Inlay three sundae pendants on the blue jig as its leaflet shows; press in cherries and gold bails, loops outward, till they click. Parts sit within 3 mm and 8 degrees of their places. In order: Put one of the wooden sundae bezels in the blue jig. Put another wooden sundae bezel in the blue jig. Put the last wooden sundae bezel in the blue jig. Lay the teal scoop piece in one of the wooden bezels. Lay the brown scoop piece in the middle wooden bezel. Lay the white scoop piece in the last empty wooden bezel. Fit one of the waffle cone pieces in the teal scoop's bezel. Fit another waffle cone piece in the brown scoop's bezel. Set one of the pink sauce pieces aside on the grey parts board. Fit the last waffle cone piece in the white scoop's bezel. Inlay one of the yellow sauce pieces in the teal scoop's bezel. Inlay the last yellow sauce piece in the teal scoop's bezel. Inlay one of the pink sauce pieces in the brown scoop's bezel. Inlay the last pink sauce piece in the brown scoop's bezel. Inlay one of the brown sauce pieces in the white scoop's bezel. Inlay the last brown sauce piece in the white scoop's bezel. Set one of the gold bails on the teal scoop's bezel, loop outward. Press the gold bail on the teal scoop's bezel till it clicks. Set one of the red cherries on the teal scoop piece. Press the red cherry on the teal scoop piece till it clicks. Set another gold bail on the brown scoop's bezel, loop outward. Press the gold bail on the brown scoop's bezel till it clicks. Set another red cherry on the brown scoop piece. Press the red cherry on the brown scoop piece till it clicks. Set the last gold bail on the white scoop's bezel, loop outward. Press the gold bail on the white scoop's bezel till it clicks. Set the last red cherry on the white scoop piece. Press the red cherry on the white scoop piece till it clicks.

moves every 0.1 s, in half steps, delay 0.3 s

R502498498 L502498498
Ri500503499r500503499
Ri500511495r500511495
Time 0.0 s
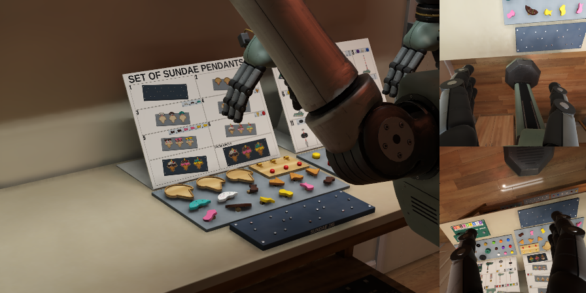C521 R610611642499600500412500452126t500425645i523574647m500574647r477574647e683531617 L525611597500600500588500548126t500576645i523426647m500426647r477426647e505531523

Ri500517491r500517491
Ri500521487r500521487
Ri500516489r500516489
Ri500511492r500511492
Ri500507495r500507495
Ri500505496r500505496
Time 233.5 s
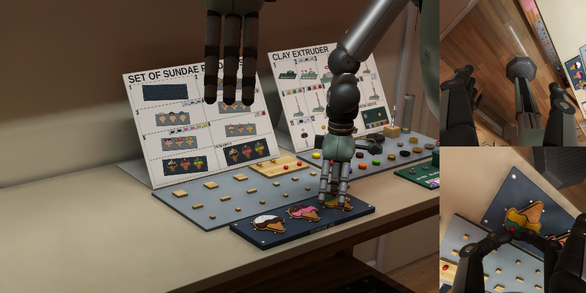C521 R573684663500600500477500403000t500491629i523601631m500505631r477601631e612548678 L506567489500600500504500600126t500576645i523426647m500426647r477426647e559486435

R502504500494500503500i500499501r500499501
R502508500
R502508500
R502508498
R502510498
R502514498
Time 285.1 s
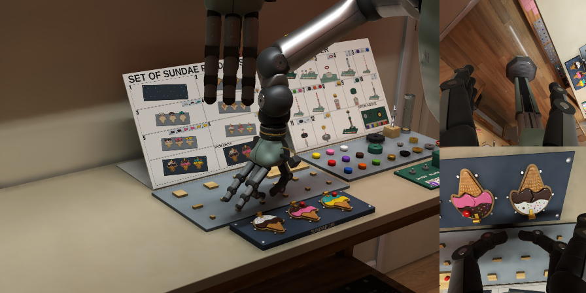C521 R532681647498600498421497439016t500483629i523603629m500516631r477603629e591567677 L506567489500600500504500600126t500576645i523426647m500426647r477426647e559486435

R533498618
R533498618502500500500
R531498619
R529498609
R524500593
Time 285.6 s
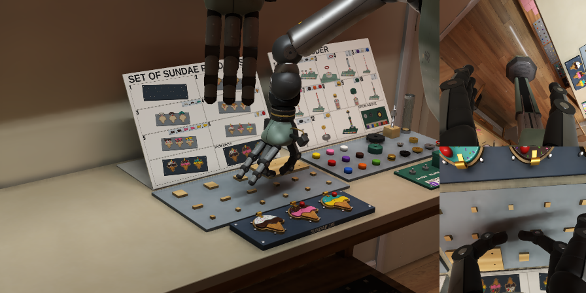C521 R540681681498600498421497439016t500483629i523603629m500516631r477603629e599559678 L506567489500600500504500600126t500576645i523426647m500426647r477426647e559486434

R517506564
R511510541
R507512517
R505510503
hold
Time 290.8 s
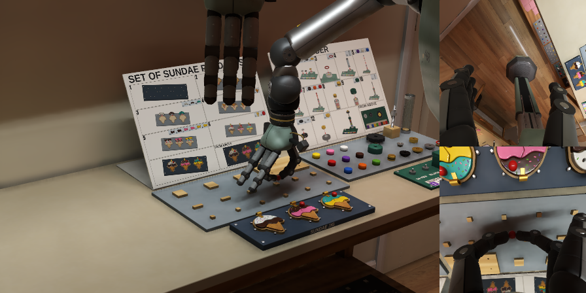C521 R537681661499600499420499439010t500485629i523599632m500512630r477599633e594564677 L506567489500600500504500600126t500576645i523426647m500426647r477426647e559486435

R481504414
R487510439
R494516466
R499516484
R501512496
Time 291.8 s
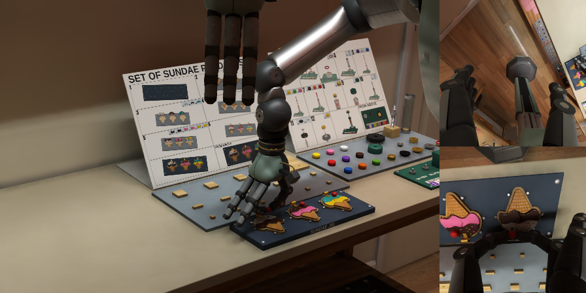C521 R531685631500600500420500439010t500485629i523599632m500512630r477599633e581577672 L506567489500600500504500600126t500576645i523426647m500426647r477426647e559486435

hold
hold
R502500498
R502502500
R500504500
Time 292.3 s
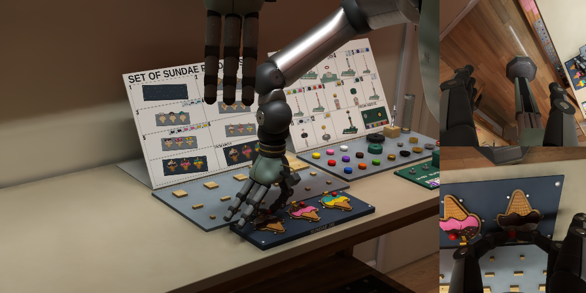C521 R531686630500600500420500439010t500485629i523599632m500512630r477599633e581578672 L506567489500600500504500600126t500576645i523426647m500426647r477426647e559486435

R500504502
R500504500m500499500
R502502498
R502500498
hold
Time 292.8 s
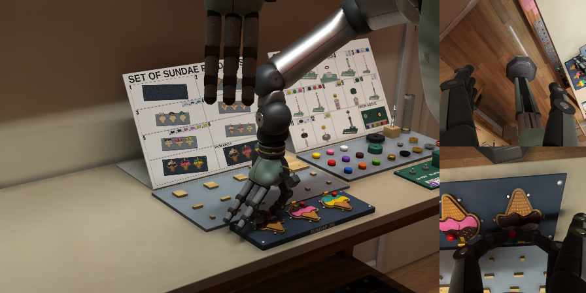C521 R531687630500600500420500439010t500485629i523599632m500512630r477599633e581578672 L506567489500600500504500600126t500576645i523426647m500426647r477426647e559486435

hold
R502500498
hold
hold
Rt500499500m500501500
hold
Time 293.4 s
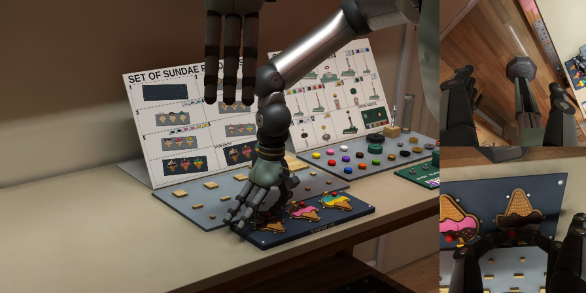C521 R531688630500600500420500439010t500485629i523599632m500512630r477599633e580579671 L506567489500600500504500600126t500576645i523426647m500426647r477426647e559486435

Rt500498500m500502500
hold
Rm500502501
R502492500
R502484500m500502501
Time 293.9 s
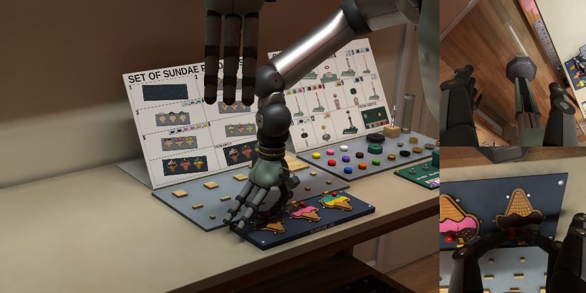C521 R531688630500600500420500439012t500483629i523599632m500513630r477599633e580579671 L506567489500600500504500600126t500576645i523426647m500426647r477426647e559486435

R502478500i500501499r500501499
R502474500i500502498r500503498
R502482498i500502498r500503497
Ri500503497r500503497
Ri500504496
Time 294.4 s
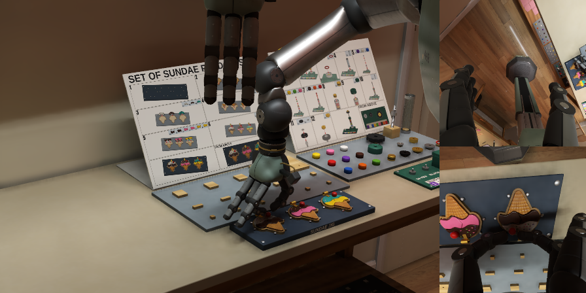C521 R531684630500600500420500439014t500483629i523599632m500515631r477599632e581577672 L506567489500600500504500600126t500576645i523426647m500426647r477426647e559486435

Rt500502500i500504497m500498499r500502498
Rt500505500m500495499r500501499
R502498500m500495500
Rt500504500m500495500
Rt500504500m500495500
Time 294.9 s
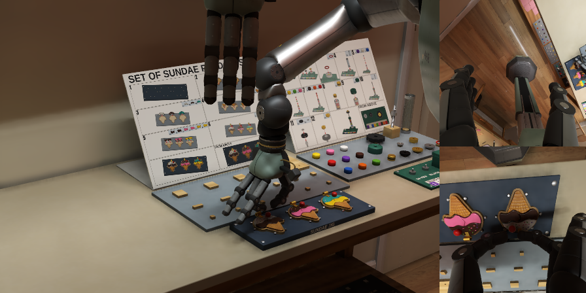C521 R531683630500600500420500439011t500484629i523601631m500513630r477602629e581577672 L506567489500600500504500600126t500576645i523426647m500426647r477426647e559486435

Rm500495500
Rt500504500m500495500
Rt500504500
Rt500504500
Rt500500499m500498499
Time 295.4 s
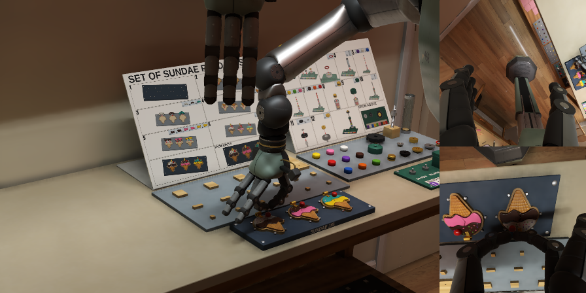C521 R531683630500600500420500439000t500489629i523603629m500506631r477602629e581577672 L506567489500600500504500600126t500576645i523426647m500426647r477426647e559486435

Rt500500499i500497502m500497499r500498502
Ri500497503r500496503
Rt500501499i500496503r500496504
R502498498500502500500r500497503
R502504498498502502500i500498502r500498502
R502508498497502505500i500499501r500499500
R502508498497502505500r500501499
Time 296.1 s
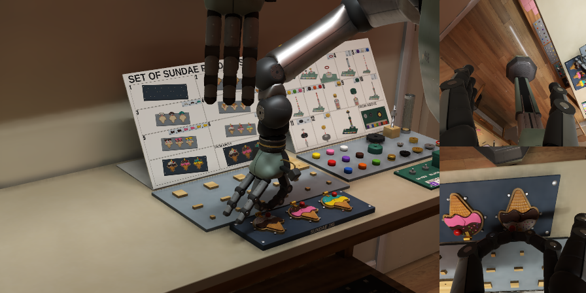C521 R531683630500600500420500440000t500490629i523599632m500505631r477600632e581577672 L506567489500600500504500600126t500576645i523426647m500426647r477426647e559486435

R502506498i500499500r500500499
R502508500i500499500r500499501
R500512500
R502518500m500498499
R502524500i500501500
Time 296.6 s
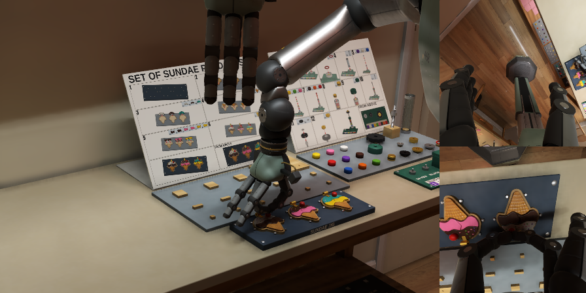C521 R531686630497600498419497441000t500490629i523597634m500505631r477598633e583577673 L506567489500600500504500600126t500576645i523426647m500426647r477426647e559486435

R504530499
R504534497
R504534499
hold
R504532499
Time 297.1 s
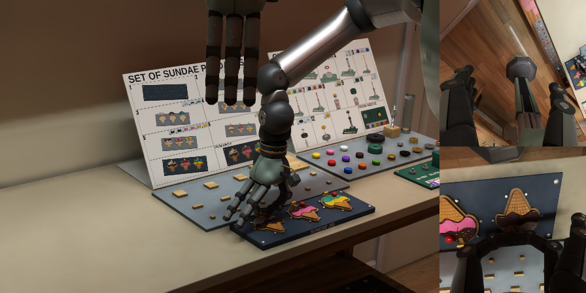C521 R530687630497600498419496441000t500491625i523598633m500505627r477597634e582577672 L506567489500600500504500600126t500576645i523426647m500426647r477426647e559486435

hold
R504528499
R504518499
R504504499
R504498499
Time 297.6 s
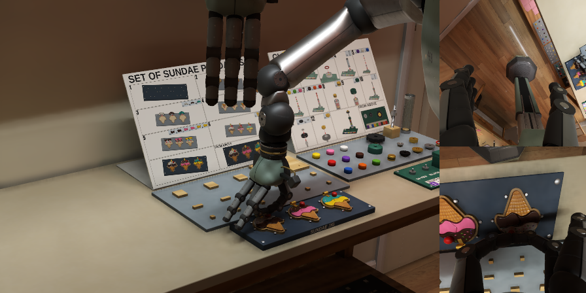C521 R530688630496600498419496441000t500490623i523597634m500505625r477597634e582578672 L506567488500600500504500600126t500576645i523426647m500426647r477426647e559486435

R504498499i500500499
R506498499
Ri500500499
R506502499
R506500499i500501500
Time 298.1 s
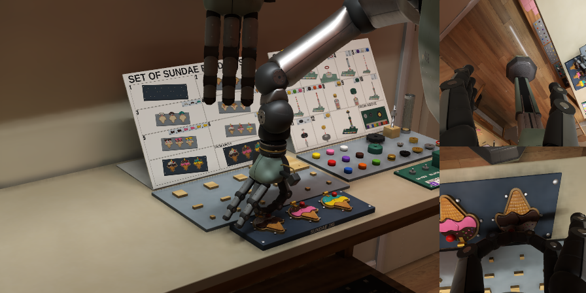C521 R530686630497600498419496441000t500491627i523596634m500504629r477597634e583577673 L506567489500600500504500600126t500576645i523426647m500426647r477426647e559486435

R506494499t500499501m500501501r500501499
R504486499t500495501i500503498m500507501r500504497
R502480500t500493501i500504496m500510500r500505495
R502478498t500493500i500504496m500509500
R502478498r500502498
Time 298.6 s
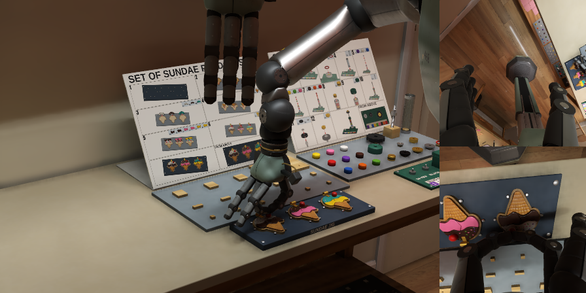C521 R531685630497600498419497441000t500489629i523598633m500507631r477598633e583576673 L506567489500600500504500600126t500576645i523426647m500426647r477426647e559486435

R502478498t500500499m500501500r500504496
R507468495t500498500m500502500r500504496
R516454489t500494500m500505500
R533434482t500491501m500509500r500504496
R546422474t500489501m500511500r500504496
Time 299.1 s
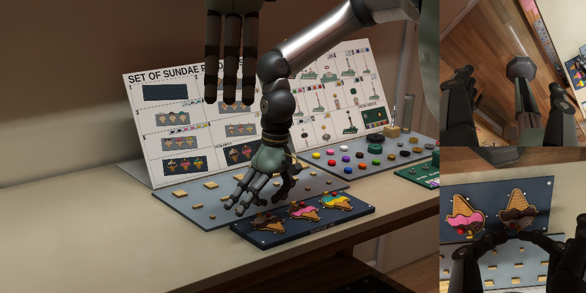C521 R532679630497600498419496441014t500484628i523602629m500515631r477600632e584573674 L506567489500600500504500600126t500576645i523426647m500426647r477426647e559486435

R546426474502500500500t500488501m500512500
R537446479t500491500m500508500
R518470489
R508490497
Rr500504496
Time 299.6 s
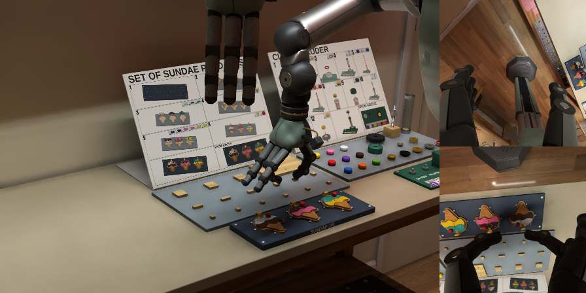C521 R541661625497600499420496441041t500470629i523602629m500529631r477599632e590565677 L506567489500600500504500600126t500576645i523426647m500426647r477426647e559486435

R502500500
hold
Rr500504496
hold
hold
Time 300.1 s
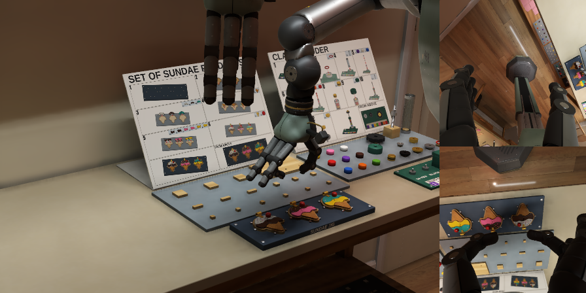C521 R542660624497600498419497441045t500467629i523602629m500531631r477599633e590564677 L506567489500600500504500600126t500576645i523426647m500426647r477426647e559486435

Rr500504496
hold
hold
Rr500504496
hold
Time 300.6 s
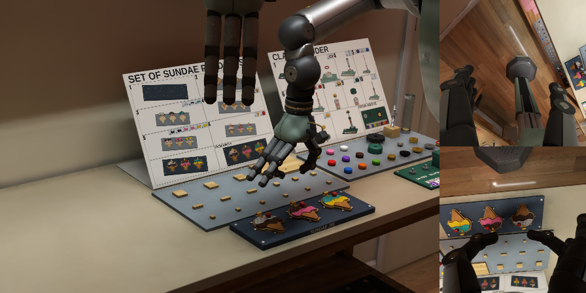C521 R542660624497600498419497441045t500467629i523602629m500531631r477598633e590564677 L506567489500600500504500600126t500576645i523426647m500426647r477426647e559486435

hold
hold
Rr500504496
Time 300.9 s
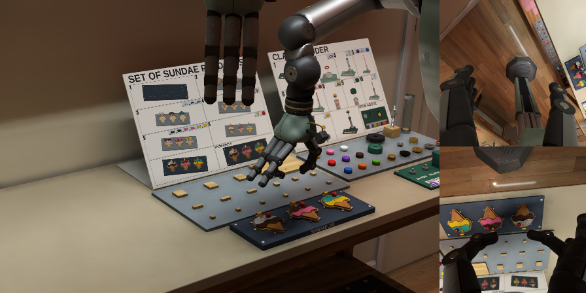C521 R542660624497600498419497441045t500467629i523602629m500531631r477598633e590564677 L506567489500600500504500600126t500576645i523426647m500426647r477426647e559486435

hold
hold
hold
Rr500504496
hold
hold
hold
Rr500504496
hold
hold
hold
Rr500504497
hold
hold
Rr500504496
hold
Rr500504497
Rr500503498
Rr500503497
hold
Rr500502498
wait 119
done
